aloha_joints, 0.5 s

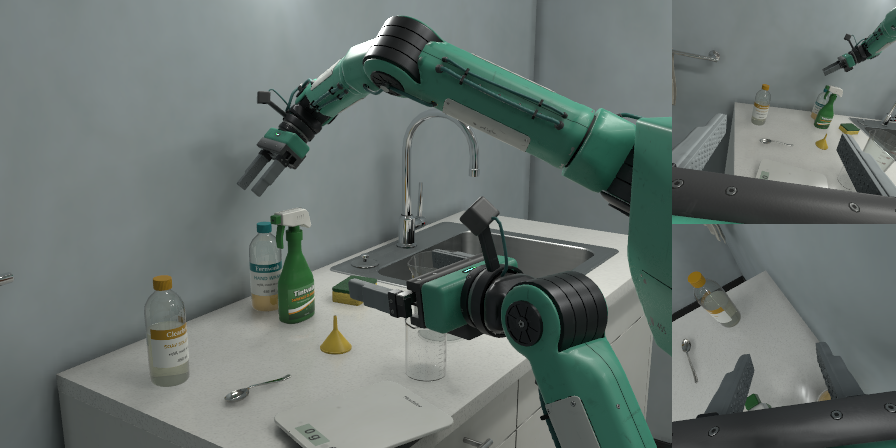R joints 119 19 114 70 96 83 -108, 640 -687 274, 66 27 -70, 37 -93 -1, 62. L joints 29 19 -25 137 -130 59 7, 486 0 311, 49 -87 -7, -87 -49 8, 110. Torso joints 703. Camera 652 834 594, -11 -96 -26, -99 12 -2
[0.513, 0.336, -0.441, 2.398, -2.260, 1.038, 0.127, 1.00, 2.072, 0.336, 1.983, 1.214, 1.683, 1.456, -1.889, 0.56, 0.703]

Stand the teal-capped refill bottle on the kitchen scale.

[0.511, 0.338, -0.438, 2.397, -2.257, 1.036, 0.125, 1.00, 2.003, 0.591, 1.985, 0.940, 1.643, 1.560, -1.924, 0.56, 0.703]
